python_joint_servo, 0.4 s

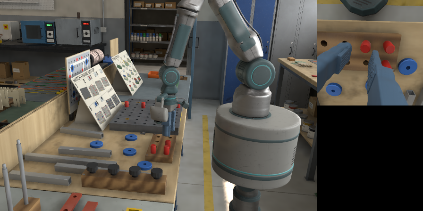R joints -33 27 138 -3 14 33, 331 188 101, 1 -1 -100, -4 100 -1, 34. Torso joints 254. Base. Camera -126 1266 598, 40 -86 -31, -90 -43 2
arm.servo_j([-0.568, 0.476, 2.414, -0.059, 0.249, 0.584])
arm.gripper.move(0.034)
torso.move(0.254)
base.move(0.000, 0.000, 0.000)

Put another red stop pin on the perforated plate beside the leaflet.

arm.servo_j([-0.576, 0.497, 2.411, -0.015, 0.230, 0.550])
